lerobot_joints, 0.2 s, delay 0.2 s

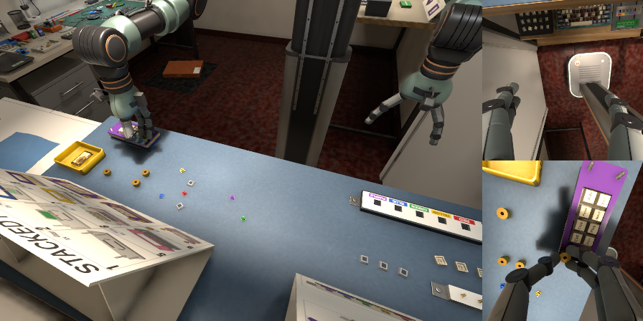R joints -1 21 94 21 -93 167, 416 -352 48, 0 0 -100, -97 -26 0, 6, tips 0 -11 145, 12 13 146, -12 11 146. L joints -46 12 132 9 -85 90, 173 263 62, -1 -1 -100, -13 -99 1, 126, tips 0 75 145, 12 -74 147, -12 -74 147. Torso joints 902. Base. Camera 749 74 471, -61 -27 -75, -37 93 -3
{"right_j1.pos": -0.5, "right_j2.pos": 20.7, "right_j3.pos": 94.3, "right_j4.pos": 20.9, "right_j5.pos": -93.3, "right_j6.pos": 166.7, "right_grip.pos": 5, "right_thumb_x.pos": 0.0, "right_thumb_y.pos": -11.4, "right_thumb_z.pos": 145.1, "right_index_x.pos": 11.5, "right_index_y.pos": 13.4, "right_index_z.pos": 146.2, "right_middle_x.pos": -11.5, "right_middle_y.pos": 10.8, "right_middle_z.pos": 146.1, "left_j1.pos": -46.2, "left_j2.pos": 11.8, "left_j3.pos": 131.9, "left_j4.pos": 8.6, "left_j5.pos": -85.5, "left_j6.pos": 90.3, "left_grip.pos": 100, "left_thumb_x.pos": 0.0, "left_thumb_y.pos": 75.1, "left_thumb_z.pos": 145.4, "left_index_x.pos": 11.5, "left_index_y.pos": -74.1, "left_index_z.pos": 146.5, "left_middle_x.pos": -11.5, "left_middle_y.pos": -74.1, "left_middle_z.pos": 146.5, "t1.pos": 902.3, "forward.pos": 0.0, "left.pos": 0.0, "turn_left.pos": 0.0}

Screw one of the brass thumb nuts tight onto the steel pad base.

{"right_j1.pos": -0.6, "right_j2.pos": 21.0, "right_j3.pos": 94.4, "right_j4.pos": 21.1, "right_j5.pos": -93.3, "right_j6.pos": 166.4, "right_grip.pos": 12, "right_thumb_x.pos": 0.0, "right_thumb_y.pos": -16.2, "right_thumb_z.pos": 145.5, "right_index_x.pos": 11.5, "right_index_y.pos": 18.5, "right_index_z.pos": 146.4, "right_middle_x.pos": -11.5, "right_middle_y.pos": 15.7, "right_middle_z.pos": 146.3, "left_j1.pos": -46.2, "left_j2.pos": 11.7, "left_j3.pos": 131.9, "left_j4.pos": 8.5, "left_j5.pos": -85.5, "left_j6.pos": 90.3, "left_grip.pos": 100, "left_thumb_x.pos": 0.0, "left_thumb_y.pos": 75.2, "left_thumb_z.pos": 145.4, "left_index_x.pos": 11.5, "left_index_y.pos": -74.1, "left_index_z.pos": 146.5, "left_middle_x.pos": -11.5, "left_middle_y.pos": -74.1, "left_middle_z.pos": 146.5, "t1.pos": 902.3, "forward.pos": 0.0, "left.pos": 0.1, "turn_left.pos": 0.0}
